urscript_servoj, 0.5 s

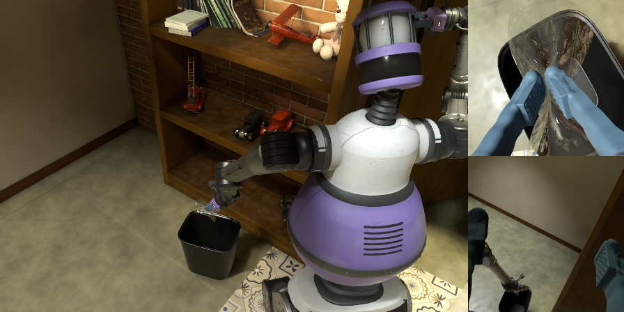R joints 78 37 -4 121 -76 78 18, 334 -153 1382, 31 95 -7, 95 -31 -2, 100. L joints 39 23 -97 33 -162 38 118, 510 429 460, 40 45 -80, 74 -67 -1, 2. Torso joints 195. Camera -708 502 1738, 77 -12 -62, -14 -99 2
servoj([1.3622, 0.6388, -0.0730, 2.1063, -1.3243, 1.3530, 0.3218]) # right
rq_move(0) # right
servoj([0.6736, 0.4009, -1.6907, 0.5796, -2.8227, 0.6579, 2.0651]) # left
rq_move(251) # left
set_torso([0.195])

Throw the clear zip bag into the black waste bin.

servoj([1.3628, 0.6381, -0.0726, 2.1055, -1.3247, 1.3540, 0.3218]) # right
servoj([0.6782, 0.4063, -1.7065, 0.5909, -2.8166, 0.6619, 2.0751]) # left
rq_move(255) # left
set_torso([0.154])
